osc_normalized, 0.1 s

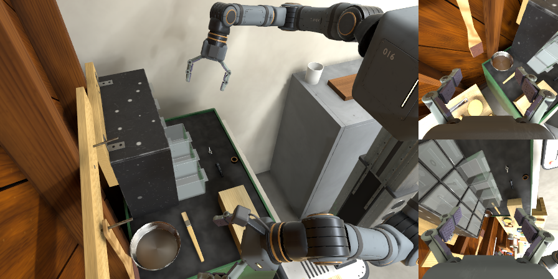R 509 -349 291, 38 29 -88, -87 44 -23, 106. L 678 192 319, 68 -43 -59, -55 -84 -2, 106. Camera 750 421 894, -21 -65 -73, -95 32 -1

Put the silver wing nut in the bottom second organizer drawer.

[0.001, 0.001, -0.002, 0.000, 0.000, 0.000, -1.00, 0.000, 0.000, 0.000, 0.000, 0.000, 0.000, -1.00]
